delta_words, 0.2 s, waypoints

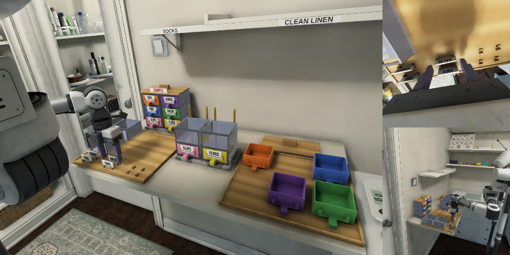R -322 414 692, 0 100 1, 90 0 -45, 65. Base. Camera 456, -3 42 91, 100 8 0

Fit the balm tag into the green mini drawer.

R right 0 tipaway 0 close 17 B500500500
